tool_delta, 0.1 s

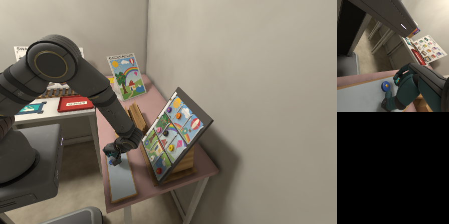R -181 580 453, 0 100 2, -85 -1 53, 19, tips 13 17 90, 14 62 92, 6 37 63. Base. Camera 611, 6 56 83, 99 -11 0

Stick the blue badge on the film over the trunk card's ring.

R502502509499501500501t500500500i500500500m500500500
